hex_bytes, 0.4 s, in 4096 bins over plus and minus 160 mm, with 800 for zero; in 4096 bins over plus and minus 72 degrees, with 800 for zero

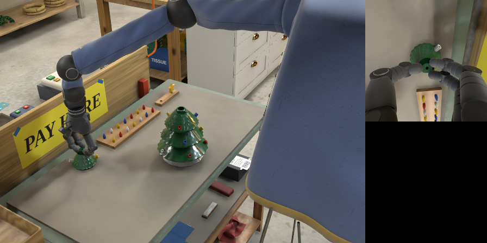R -415 999 1359, -5 100 4, -77 -6 64, 12, tips 0 -19 158, 15 16 159, -15 16 159. Base. Camera 1070, -2 54 84, 100 3 0

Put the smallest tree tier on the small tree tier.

800807747800800800FFF8008008008008008008007F07FA800800800
